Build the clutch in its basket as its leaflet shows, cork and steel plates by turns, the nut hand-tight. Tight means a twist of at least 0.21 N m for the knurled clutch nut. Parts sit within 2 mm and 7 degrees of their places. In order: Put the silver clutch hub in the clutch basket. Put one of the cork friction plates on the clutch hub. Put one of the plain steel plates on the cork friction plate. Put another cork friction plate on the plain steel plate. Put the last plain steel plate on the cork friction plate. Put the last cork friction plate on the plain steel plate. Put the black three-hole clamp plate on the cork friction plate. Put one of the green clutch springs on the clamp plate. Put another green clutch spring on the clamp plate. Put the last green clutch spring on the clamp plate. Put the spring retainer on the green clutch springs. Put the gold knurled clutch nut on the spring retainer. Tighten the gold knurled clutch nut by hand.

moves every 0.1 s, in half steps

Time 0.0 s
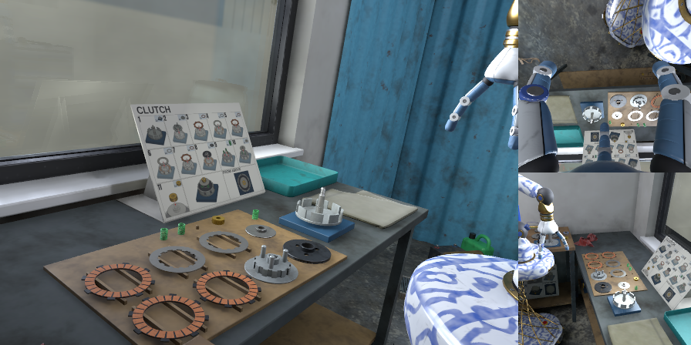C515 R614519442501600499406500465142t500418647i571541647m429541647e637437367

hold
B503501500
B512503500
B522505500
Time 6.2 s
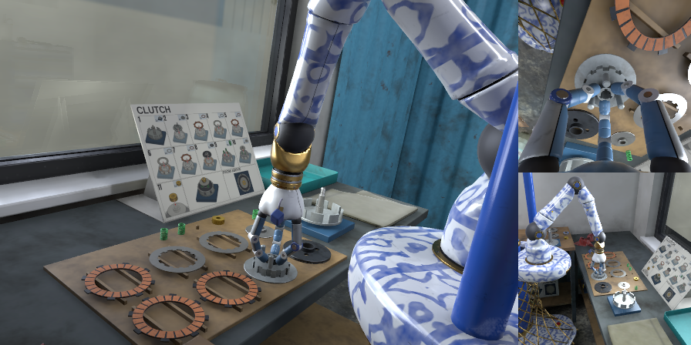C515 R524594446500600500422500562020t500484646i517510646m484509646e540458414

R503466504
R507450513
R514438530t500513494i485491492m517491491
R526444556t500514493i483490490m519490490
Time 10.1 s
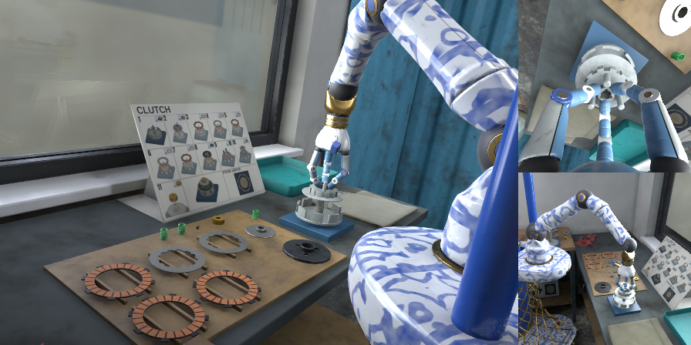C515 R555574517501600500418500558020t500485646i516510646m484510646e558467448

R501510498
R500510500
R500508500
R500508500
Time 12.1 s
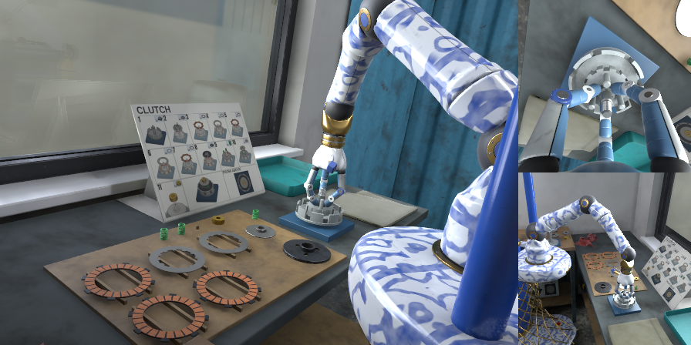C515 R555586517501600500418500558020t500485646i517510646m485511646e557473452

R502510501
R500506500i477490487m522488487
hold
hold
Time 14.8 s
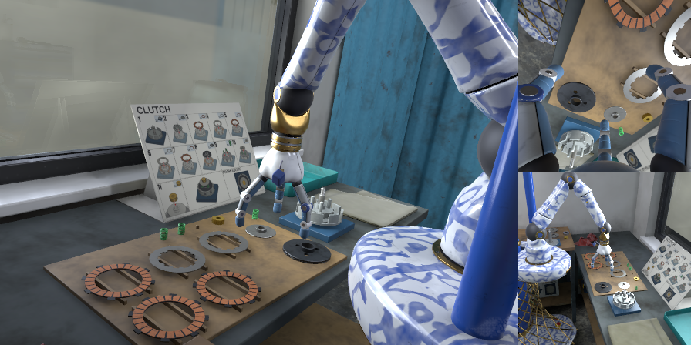C515 R520579450500600501420500560129t500428647i563536646m437536647e545451407

R440520384
R442522388497502501500
R447532401
R458542420
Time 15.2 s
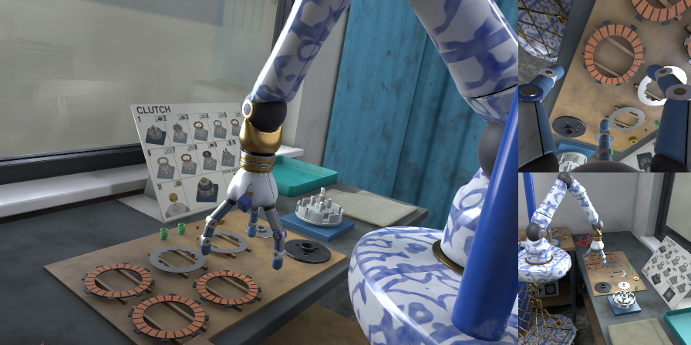C515 R508585426500600501421500561129t500428647i563537646m437536647e540454394

R473546451
R488540478
R497524496
hold
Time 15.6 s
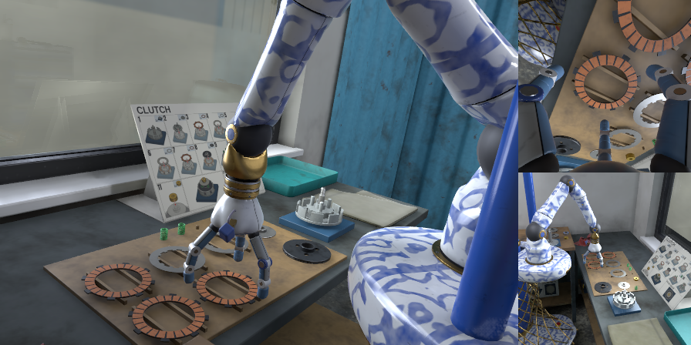C515 R504593419500600500421500561129t500428647i563537646m437536647e534459392

R500500500
hold
R500500500t500502499i497498500m501499499
R503510499t500504499i495497500m503498499
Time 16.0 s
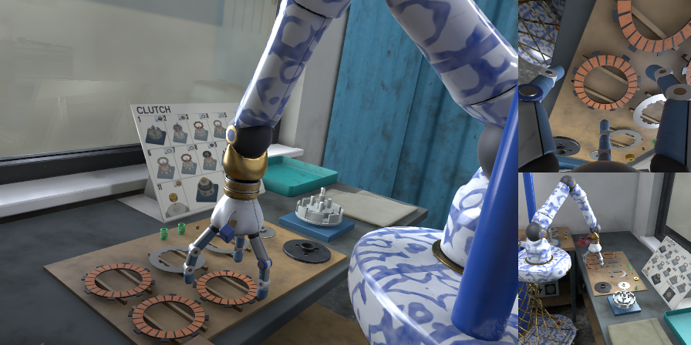C515 R504593419500600500421500561128t500428647i562536646m437536647e534459393

R503520499500502500500t500504500m503498500
R502526501t500503500i495497500m504498500
R500526500500502500500t500502500i495497500m505497500
R500518500t500502500i495497500
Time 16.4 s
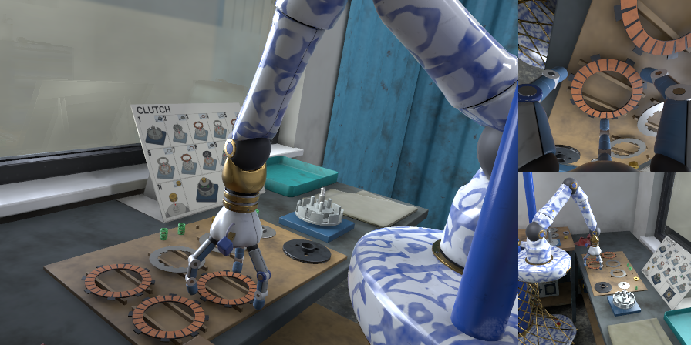C515 R504599419500600500422500562115t500433646i555532646m443533647e531463394

R500510500t500503500i495497500m504497500
Rt500503500i495497500m505497500
Rt500504500i499499500
Rt500501501i496497501m504498501
Rt500505501i491495501m509495501
Rt500509501i486492501m514492501
hold
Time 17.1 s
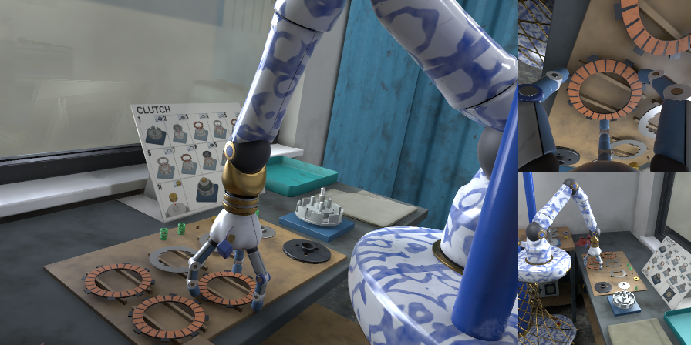C515 R504599419500600500422500562110t500435647i552530646m445531646e531463395

Rt500509501
hold
R500498500
R502484501
R503466504
R510450516e527470487
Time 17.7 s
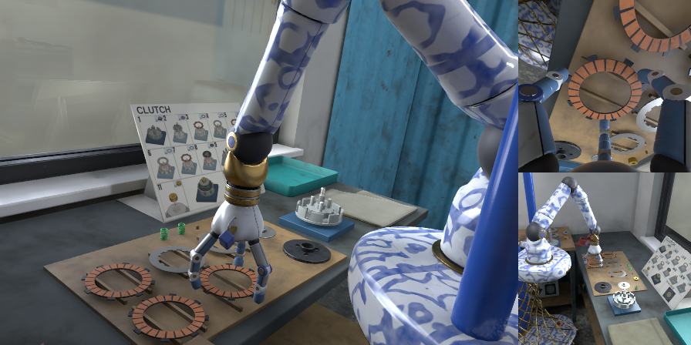C515 R504596420500600500422500562109t500435647i552530647m446531646e533461394

R519442534
R531450563
R544464590
R555474604
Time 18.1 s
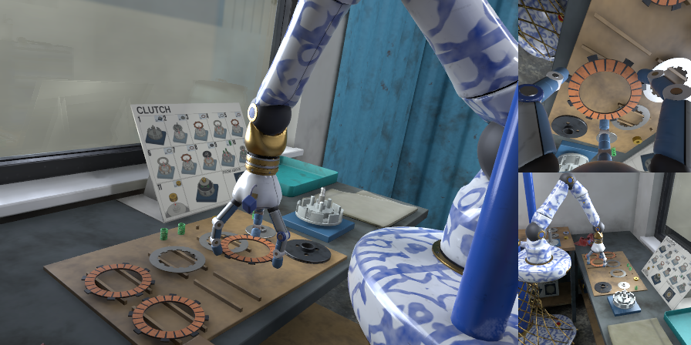C515 R512585436499600500422500562109t500435647i552530647m446531646e540454399

R557476609501498498500
R558474610
R559474613e519498555
R559474613e518502554
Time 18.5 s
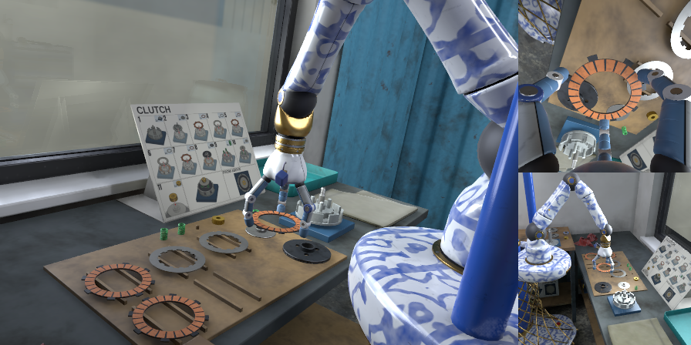C515 R525579460500600499421500561109t500435647i552530647m446531646e546452412

R558476610501498498500e519506555
R558476610e521510556
R558474610e520514557
R558476610e519516559
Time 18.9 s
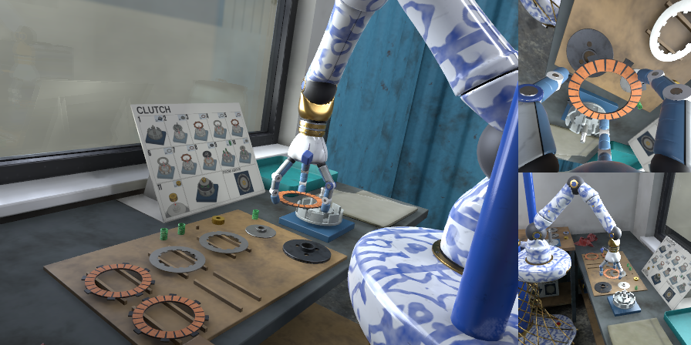C515 R538574484500600499420501561109t500435647i552530647m446531646e551454425

R558478612502498501500e518522561
R558482612
R558488608
R550496592503500499500i488492500
